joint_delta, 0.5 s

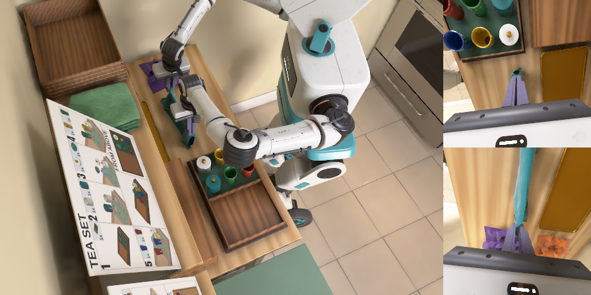R joints 108 17 -119 80 100 -76 -52, 554 -138 114, 13 -18 -98, 93 36 6, 9. L joints 104 21 -108 93 -80 76 -1, 476 73 115, 5 1 -100, 94 34 5, 2. Torso joints 288. Base. Camera 435 778 1230, -5 -49 -87, -100 6 3

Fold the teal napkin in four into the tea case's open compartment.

R510548472621444556580495 L497491477581440467599498 B500500500
